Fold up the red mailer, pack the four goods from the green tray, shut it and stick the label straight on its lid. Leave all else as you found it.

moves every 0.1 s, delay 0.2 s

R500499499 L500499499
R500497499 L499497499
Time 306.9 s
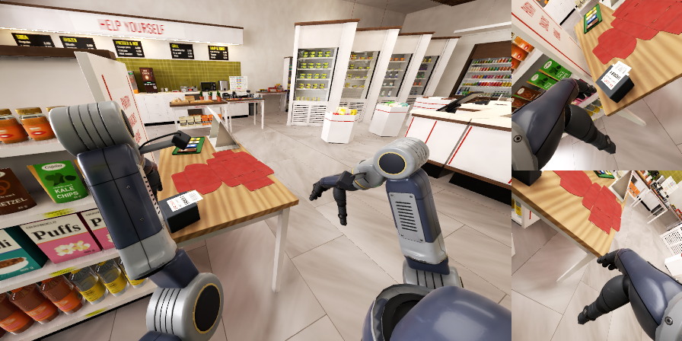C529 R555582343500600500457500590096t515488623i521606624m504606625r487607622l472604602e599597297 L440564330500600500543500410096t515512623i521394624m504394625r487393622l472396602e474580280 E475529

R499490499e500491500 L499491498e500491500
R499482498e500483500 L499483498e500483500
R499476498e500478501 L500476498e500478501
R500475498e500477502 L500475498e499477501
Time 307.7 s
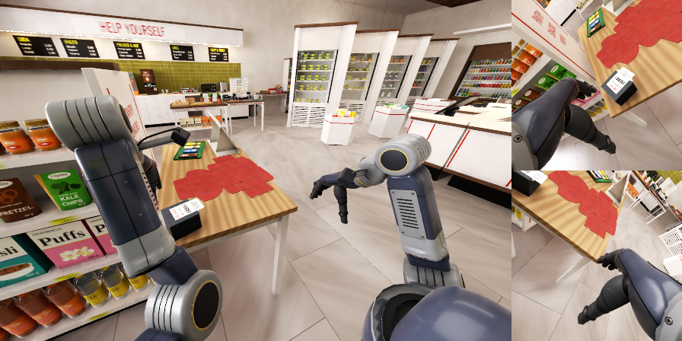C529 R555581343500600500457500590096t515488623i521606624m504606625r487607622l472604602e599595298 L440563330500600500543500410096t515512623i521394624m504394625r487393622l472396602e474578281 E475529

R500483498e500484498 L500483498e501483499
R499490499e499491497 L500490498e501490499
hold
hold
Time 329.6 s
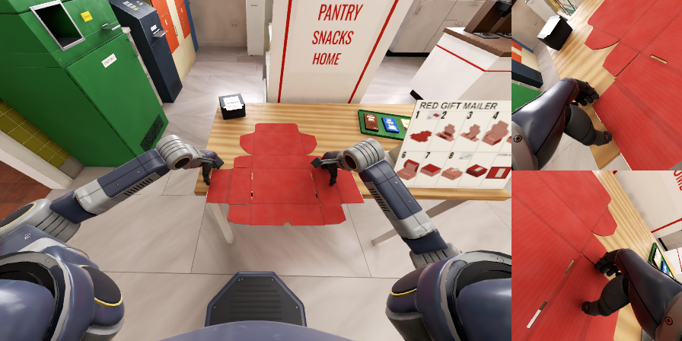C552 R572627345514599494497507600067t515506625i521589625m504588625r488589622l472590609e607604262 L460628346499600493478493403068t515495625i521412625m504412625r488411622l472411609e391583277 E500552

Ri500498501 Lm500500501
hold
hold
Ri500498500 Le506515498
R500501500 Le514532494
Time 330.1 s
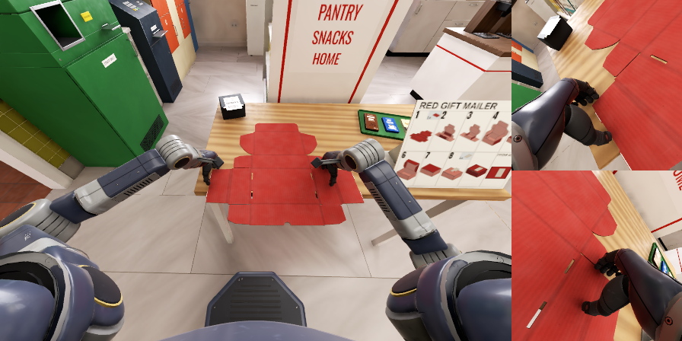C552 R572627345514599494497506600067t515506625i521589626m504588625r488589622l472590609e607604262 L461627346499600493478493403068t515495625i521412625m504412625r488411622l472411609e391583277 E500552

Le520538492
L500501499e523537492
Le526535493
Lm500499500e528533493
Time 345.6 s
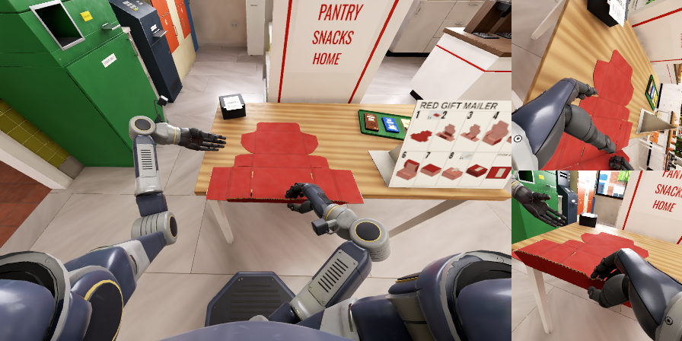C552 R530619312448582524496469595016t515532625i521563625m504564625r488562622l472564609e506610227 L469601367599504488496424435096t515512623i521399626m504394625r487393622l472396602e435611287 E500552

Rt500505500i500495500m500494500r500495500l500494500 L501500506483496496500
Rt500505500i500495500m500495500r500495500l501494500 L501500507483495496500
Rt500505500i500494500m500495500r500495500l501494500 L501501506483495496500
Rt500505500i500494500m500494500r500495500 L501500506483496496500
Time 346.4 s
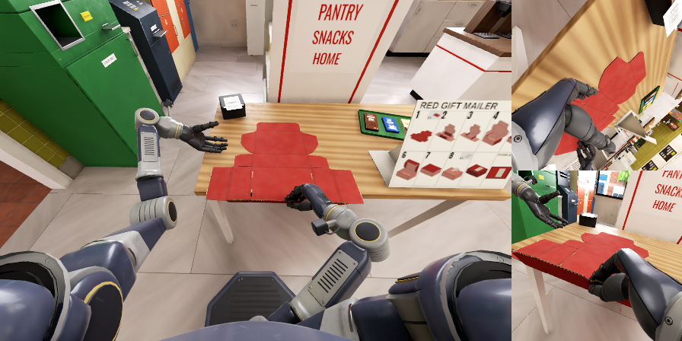C552 R530619312448582524496469595000t515539625i521553626m504553626r487552623l472552609e506610227 L469602374599488504489402482096t515512623i521399626m504394625r487393622l472396602e435604295 E500552

Rt505533482i500481491m501491495r501495498l501498499 L502499504485496496500
Rt504531483 L501500502492498498500
Rm500491496
hold
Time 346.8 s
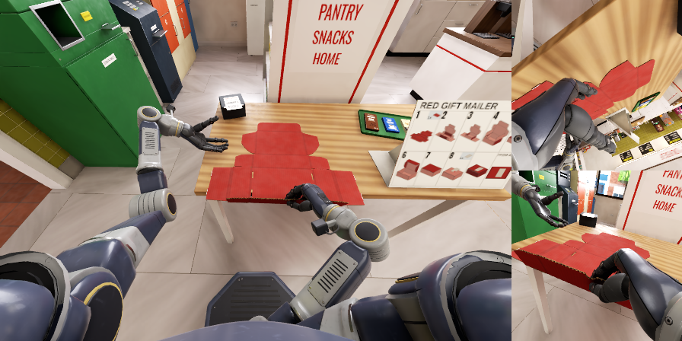C552 R530619312448582524496469595000t517542624i522554625m505553625r487552622l473551609e506610227 L469602377598484514483402505096t515512623i521399626m504394625r487393622l472396602e435601297 E500552

hold
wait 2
R502500499 L502499498
L503499498
R502500499
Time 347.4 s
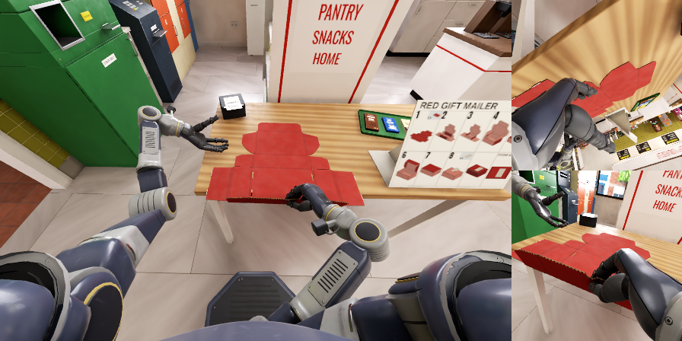C552 R530619312448582524496469595000t516542624i521554625m504553625r488552622l473550609e506610227 L469602377598484514483402505096t515512623i521399626m504394625r487393622l472396602e435601297 E500552

hold
hold
R501498499 L500500499
R501487500499501500500 L501505499
R501474501497501501500 L501511499
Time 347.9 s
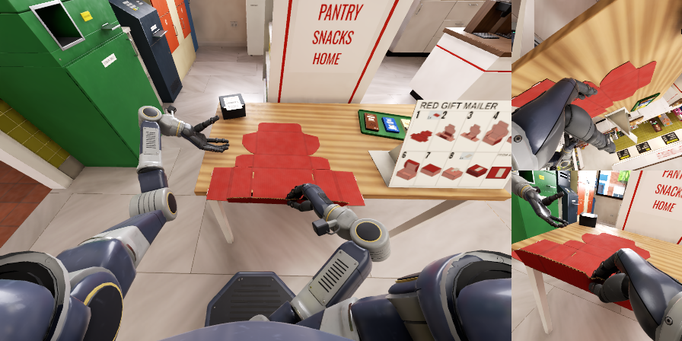C552 R531619312448582524496469595000t516542624i521554625m504553625r488552622l473550609e507610227 L469602377598484514483402505096t515512623i521399626m504394625r487393622l472396602e435601297 E500552

R501468501496500501500t502531484r501495498e529525520 L502514499
R501470501497500500500e541529521 L502513499
R501480500498500500500e536522514 L502509498
R500490499e521512509 L501504498
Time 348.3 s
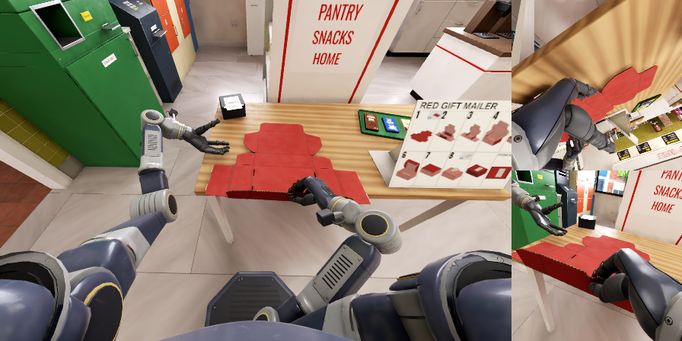C552 R531608313448583521497473596000t516542624i521554625m504553625r488551621l473550609e519620234 L470607377598484514483402505096t515512623i521399626m504394625r487393622l472396602e436602296 E500552

R500494499e512506506 L500502499
R500495499499500500500e511505506 L500502499
R500494499e511504507 L500501499
R501494499500500501500e511505507 L501502499
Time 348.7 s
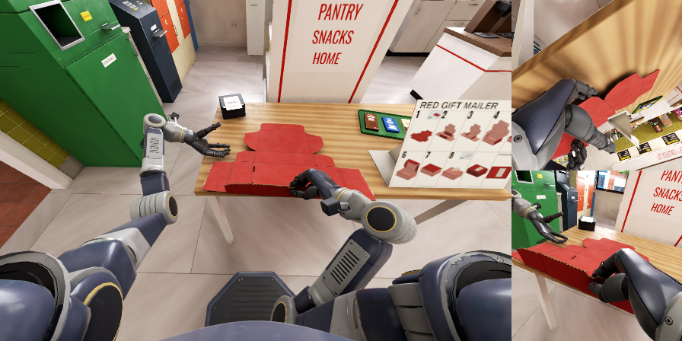C552 R531604313448583520497475597000t516542624i521554625m504553625r488550621l473550609e525623237 L470609377598484514483402505096t515512623i521399626m504394625r487393622l472396602e436603296 E500552

R501494499500500501500e512505507 L501502499
R501497498499500500500t501531484i499479490e521507502 L501502499
R503502497497501499500e552513489 L501501499
R504502497e583512483 L501501499
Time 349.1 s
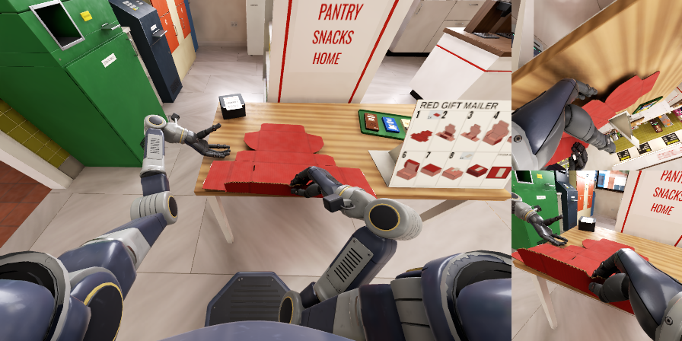C552 R531601313447583519497476597000t516542624i521554626m504553625r488550621l473550609e530625240 L470610377598484514483402505096t515512623i521399626m504394625r487393622l472396602e436603296 E500552

R502495499e597503491 L501501499
R499486502501500501500e598490509 L501501499
R498477503500499501500e589478531
R499472502498500501500e572470546 L500500499
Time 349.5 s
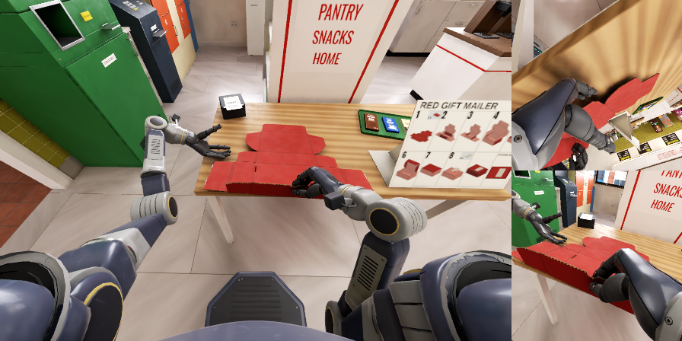C552 R531600312448584517497479598000t516542624i519554625m504553625r488550621l473550609e573627238 L470611377598484514483402505096t515512623i521399626m504394625r487393622l472396602e435603296 E500552

R499470502497500501500e554466552
R499470501497500501500e540464550 L501500498
R500480500 L511499498
R500492499t500530484 L524499498
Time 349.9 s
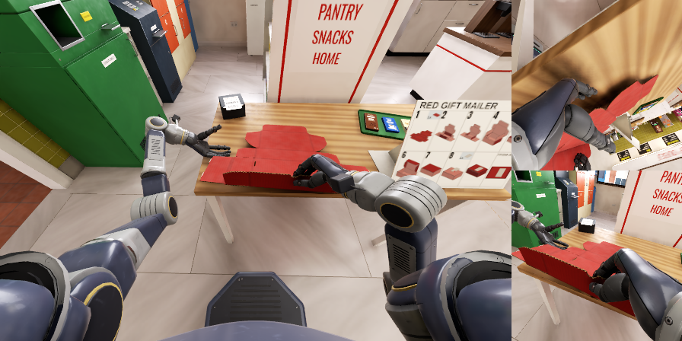C552 R530588313447584514497482598000t516542624i519555626m504552625r488550621l473550609e599613259 L470612377598484514483402505096t515512623i521399626m504394625r487393622l472396602e436603295 E500552

L530499498
L530499498e510505497
L530499498
L529500498
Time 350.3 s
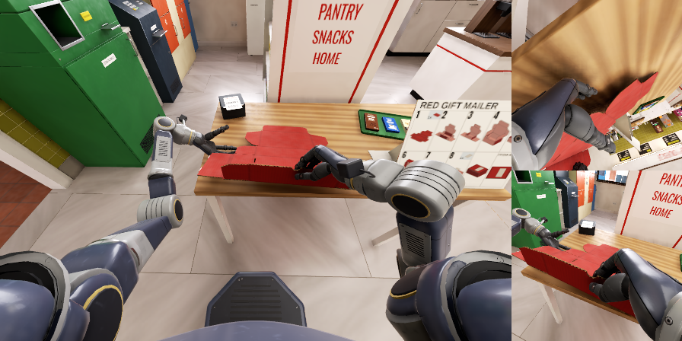C552 R530585314447584513497482598000t516542624i519555626m504552625r488550621l473550609e600610261 L480612376598484514483402505096t515512623i521399626m504394625r487393622l472396602e440606294 E500552

L529499498
R500501499 L528499498
R500512499 L518498499506502498500
R500524499 L505498499513504495500
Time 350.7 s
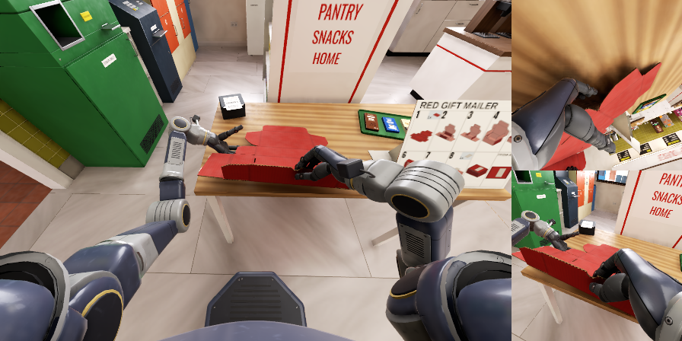C552 R530585314447584513497482598000t516542624i519555626m504552625r488550621l473550609e600611261 L493611376598484514483402505096t515512623i521399626m504394625r487393622l472396602e446608293 E500552

R499529499 L498498499516505494500
R499529498500500499500 L496497500516505494500
R500524498e461519468 L497496500514504495500i500495498
R500519499e463513475 L498497499511503496500i500495498
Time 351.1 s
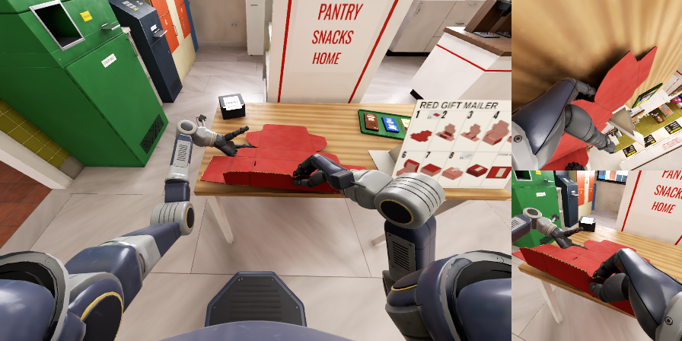C552 R530595314447584513497482598000t515542624i519554626m504552625r488550621l473550609e584623244 L496611376597476504476404488096t515512623i521399626m504394625r487393622l472396602e446608292 E500552

R501518498e453512479 L499498499509503497500i500495498
R500514500e434511488 L499498500507503497500i500495498
R501508503502501499500e416504500 L499498500504501498500i500495498
R499510499500500499500e414494502 Li500495498
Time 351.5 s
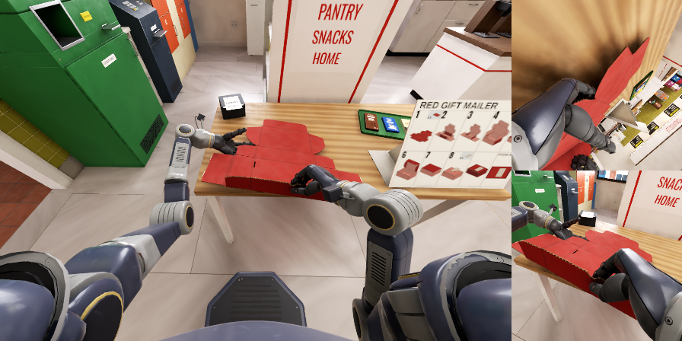C552 R531604314447584513497482598000t515542624i519554625m504553625r488550621l473550609e561629235 L495609376595470494470408474096t515512623i521397625m504394625r487393622l472396602e446607293 E500552

R498513496e440490498
R499512496
R501510497 L501499498
R501511498
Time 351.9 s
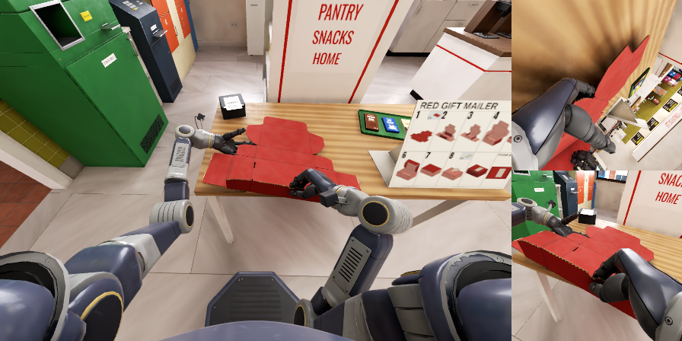C552 R531608314447584514497482598000t515542624i519554625m504553625r488550621l473550609e536627235 L495610376595469494469409472096t515512623i521394624m504394625r487393622l472396602e447608293 E500552

R500518499
R500524499499500499500
R500517499
R500506499500500500500 Li501498499
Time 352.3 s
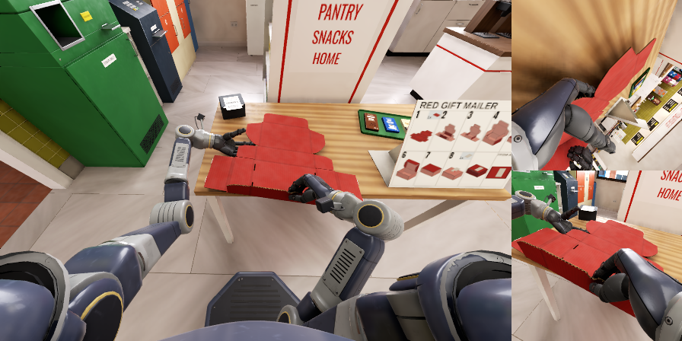C552 R530615314447584513497482598000t515542624i519554625m504553625r488550621l473550609e522621230 L495610376595469494469409472096t515512623i521394624m504394625r487393622l472396602e446608293 E500552

R501501499
Rt499530485i500479490r500497499 Li501498499
Li501498499
Rt499523489i500484493m500494497r500498499
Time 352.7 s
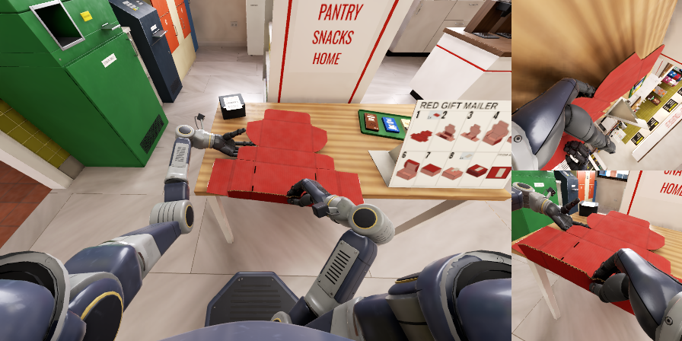C552 R531619314447584513497482598000t515542624i519554625m504553625r488550621l473550609e521620229 L495609376595469494469409472096t515512623i521395624m504394625r487393622l472396602e446608293 E500552

Rt499509497i499495498m500498499r500499500
Rt500500499i499501500m500501500r500501500l500501500
Rt500499500i499503500m500503500r500502500l500502500 Li500496498
Rt500499500i499503500m500503500r500503500l500503500
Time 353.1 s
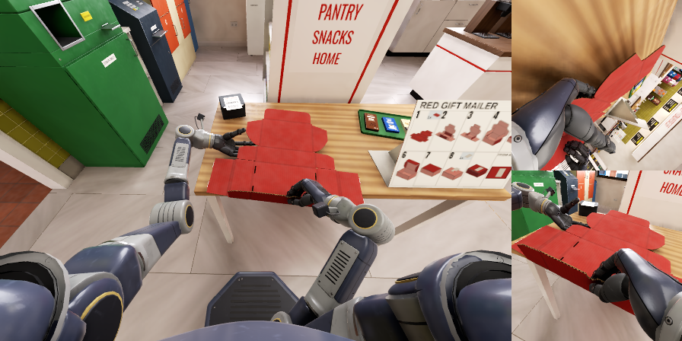C552 R531618314447584513497482598000t515540624i520554625m504553625r487550622l473550609e521620229 L495609376595469494469409472096t515512623i522396625m504394625r487393622l472396602e446608293 E500552

hold
Rt500498499i500504500m500503500r501504500l500504500 Li500495498
Rt500496499i501503500m500504500r500507500l500506500 Li500495497
Rt500496500l499507500
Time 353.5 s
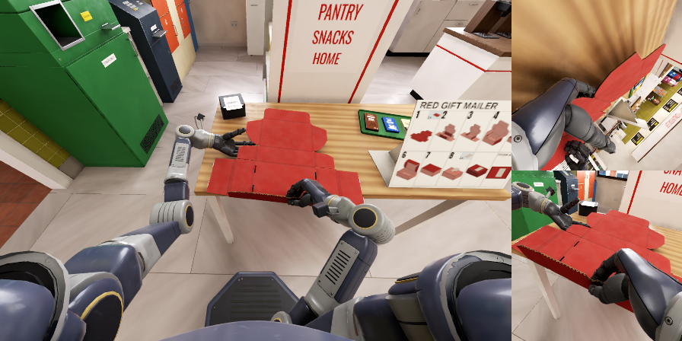C552 R531618314447584513497483598004t515538625i519557625m504556625r487553622l473553609e521620229 L495609376595469494469409472096t515512623i521395624m504394625r487393622l472396602e446608293 E500552

Rt500496500i501501500l499507501 Li500496498
Rt500495500i501503500m500503500r500504500l499507501
Rm500503500
Rt500499500l500503500 Li500496498
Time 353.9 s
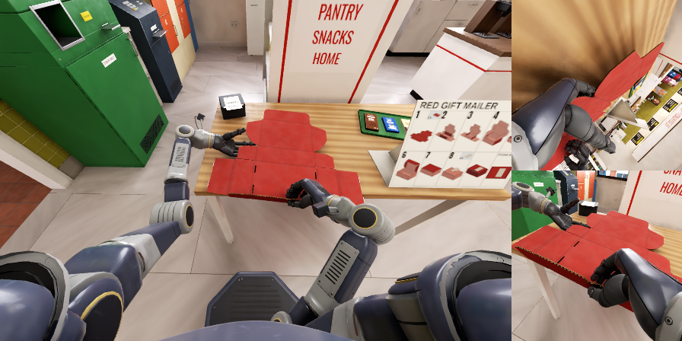C552 R531618314447584513497483598012t515533624i520560625m504560625r487560622l472561609e521620229 L495609376595469494469409472096t515512623i521393624m504394625r487393622l472396602e446608293 E500552

hold
R501499499t500498500i500503500m500503500r500503500l500503500 Li500495497
R503495499
R506489499499500500500t500496500i500504500m500504500r500505500l500504500
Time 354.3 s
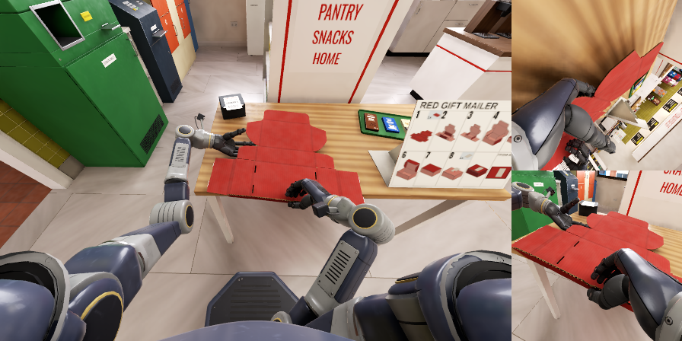C552 R531618314447584513497483598017t515530624i521563625m504562625r488563622l472565609e521620229 L495609376595469494469409472096t515512623i521393624m504394625r487393622l472396602e446608293 E500552

R511481499498500500500i500503500m500504500l500504500 Li500496498
R515475499498500500500t500496500i500504500m500504500r500504500l500505500
R514479498498500500500t500496500i500504500m500504500r500504500l500504500 Li500497498
R511486497497499500500
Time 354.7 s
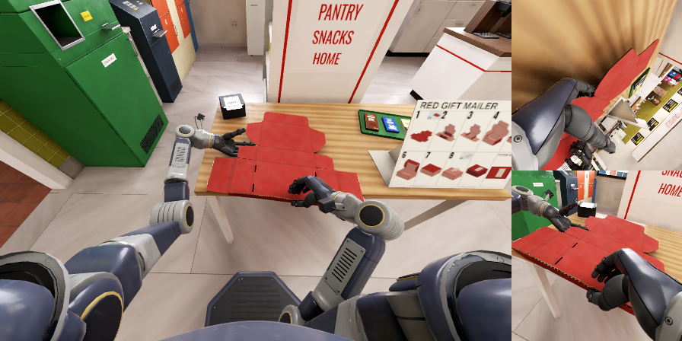C552 R534612314448584512497484599026t515526624i521567625m504567625r488568622l472570609e540628235 L495609376595469494469409472096t515512623i521392623m504394625r487393622l472396602e447608293 E500552

R508487498
R507486499499499500500t500498500i500502500m500503500r500502500l500503500
R504485501501496498500i500502500r500502500
R502487504504493495500t500497500i500503500m500503500r500503500l500503500 Li500499499
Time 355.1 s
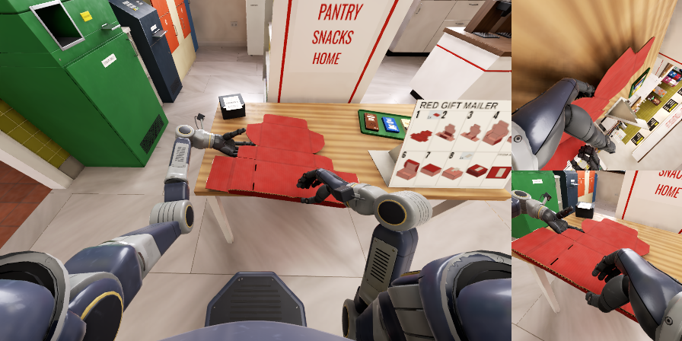C552 R538605313448585508496488599033t515523624i521571625m504571625r488571622l472573609e574627237 L495609376595469494469409472096t515512623i521392623m504394625r487393622l472396602e446608293 E500552

R498492505506490493500t500497500i500503500m500502500l500502500 Li500501500
R494496506507488491500t500497500i500503500m500503500r500503500l500503500 Li501501500
R491498506508487490500t500497500i500503500r500503500l500503500
R491499506509487490500t500497500i500503500m500503500r500503500l500503500
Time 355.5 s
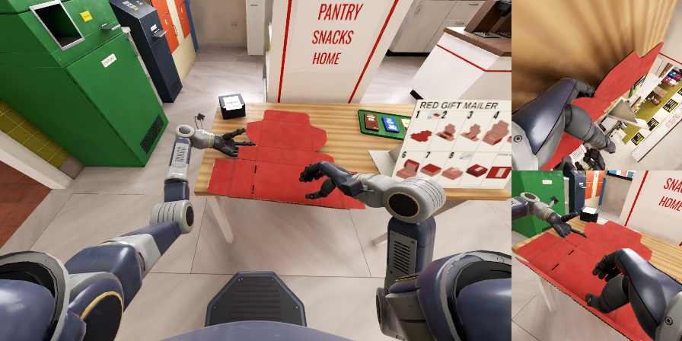C552 R539601315455589508482483597039t515520624i521574625m504574625r488574622l472577609e589621244 L495609376595469494469409472096t515512623i520396625m504394625r487393622l472396602e446608293 E500552

R491499506509487491500t500497500i500503500m500503500r500503500l500503500 L500499499
R491499506508487491500t500497500i500503500m500503500r500503500 Li500495498
R492499505508487490500t500496500i500503500m500503500r500503500l500503500
R492499505508487490500r500503500 Li500495498
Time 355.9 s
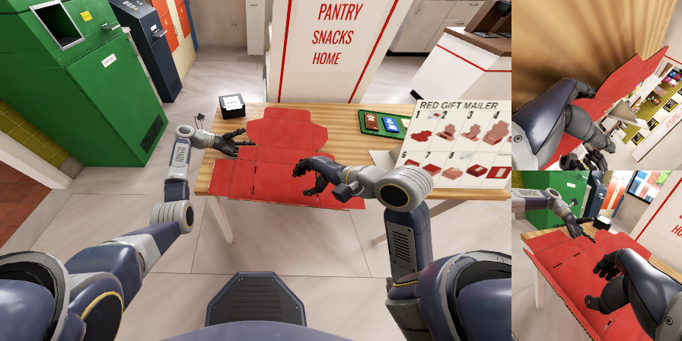C552 R536601318467594511460475588046t515516624i521578625m504578625r488578622l472580609e595617250 L495609376595469494469409472096t515512623i521397625m504394625r487393622l472396602e446608293 E500552

R491500506508487490500t500496500i500503500m500503500r500503500l500503500 Li500495498
R491499506509486491500l500503500
R492499505508486491500t501497500i500504500m500504500r500503500l500503500
R492499505508487490500 Li501497498
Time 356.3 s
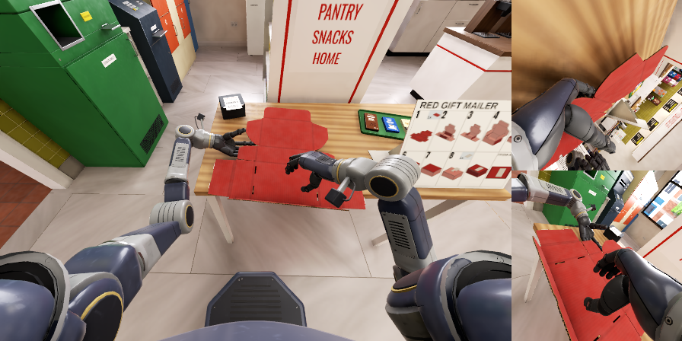C552 R532601322479596517439473575054t514512624i521581625m504581625r487582622l472584609e599613256 L495609376595469494469409472096t515512623i521395624m504394625r487393622l472396602e446608293 E500552

R492499506508487490500t500496500i500504500m500504500r500504500l501502500
R491499506508487491500l501502500
R491499505509487491500t500496500i500503500m500503500r500504500l501503500
R492500505509487490500l500503499
